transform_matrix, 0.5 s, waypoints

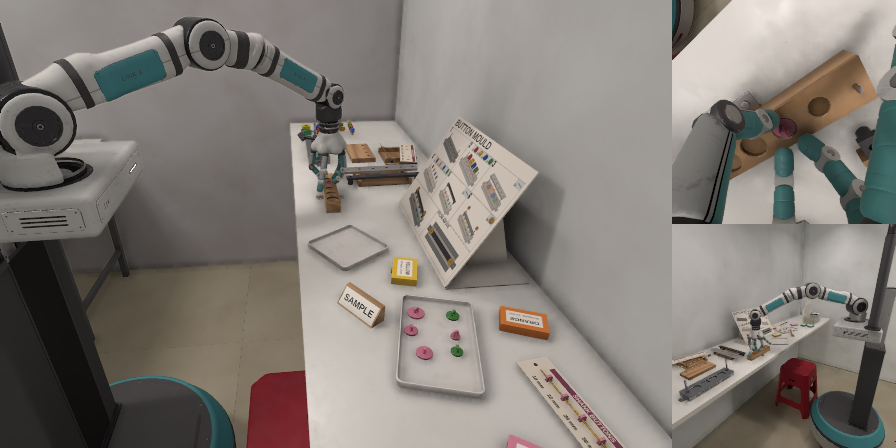R 642 418 854, 0 0 -100, 100 -4 0, 26, tips 0 -21 146, 113 -37 129, 12 17 147, -12 17 146, -113 -37 129. Base. Camera 478 -808 1366, 13 87 -48, 99 -15 0
matrix: 0.041 0.999 0.000 0.642 0.999 -0.041 -0.003 0.418 -0.003 0.000 -1.000 0.854; gripper: 0.026; thumb: 0.000 -0.021 0.146; index: 0.113 -0.037 0.129; middle: 0.012 0.017 0.147; ring: -0.012 0.017 0.146; little: -0.113 -0.037 0.129
base: 0.000 0.000 0.000

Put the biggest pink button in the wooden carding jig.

matrix: 0.049 0.999 -0.006 0.650 0.999 -0.049 -0.002 0.376 -0.003 -0.006 -1.000 0.885; thumb: 0.000 -0.020 0.146; index: 0.112 -0.036 0.130; ring: -0.012 0.018 0.147; little: -0.112 -0.036 0.130
base: 0.000 -0.001 0.000
